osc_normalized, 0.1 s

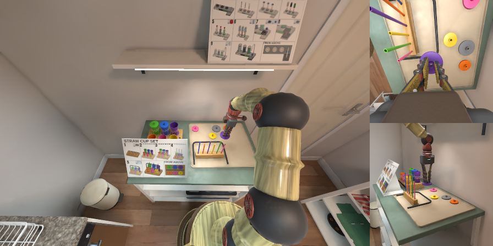R 615 -110 182, 0 -1 -100, 100 -4 0, 16. Base. Camera 57 191 916, 67 0 -75, 1 -100 0

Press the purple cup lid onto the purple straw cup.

[-0.002, 0.143, 0.026, 0.000, 0.000, 0.000, 1.00, 0.000, 0.000, 0.000]
